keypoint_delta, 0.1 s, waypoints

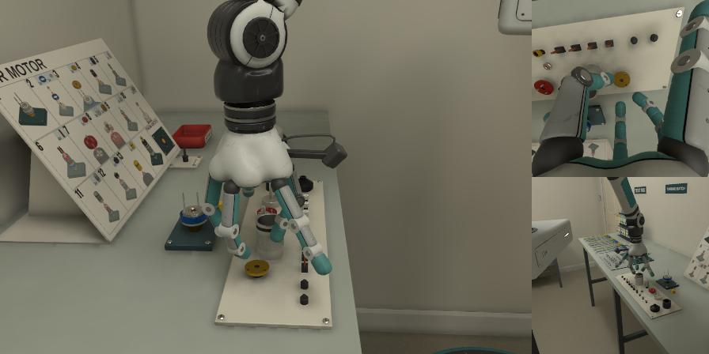R -23 300 510, 0 100 0, -91 0 -41, 40, tips 0 -28 147, 109 -35 132, 16 23 147, -16 23 147, -111 -36 131. Camera 1212, -1 39 92, 100 3 0

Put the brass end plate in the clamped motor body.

R501512500495501498504501500t500500500i503499497m500500500r500500500l499500499
